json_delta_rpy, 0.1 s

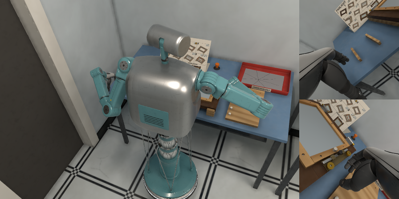R 378 -296 145, 0 0 -100, 96 27 0, 30, tips 15 25 125, 24 69 125, 6 69 125. L 151 490 195, 0 0 -100, -100 0 0, 96, tips 15 12 123, 21 -106 124, 4 -106 125. Base. Camera -910 -423 1401, 60 35 -72, 41 -91 -9

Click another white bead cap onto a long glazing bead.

{"right": {"position": {"x": 1.8, "y": -12.3, "z": -1.1}, "rotation": {"roll": -0.2, "pitch": 0.1, "yaw": -3.9}}}
